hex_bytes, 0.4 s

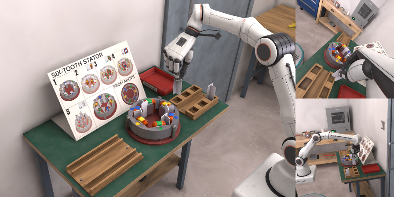R 174 807 1214, 0 100 0, -72 0 -70, 0, tips 29 58 177, 31 76 178, 8 57 91, -14 53 84, -30 54 77. Base. Camera 961, 3 61 79, 100 -4 0

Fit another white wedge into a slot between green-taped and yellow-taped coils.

8E7B0764280880DB3FFFF800800800800800800800800800800800800800800800800800800
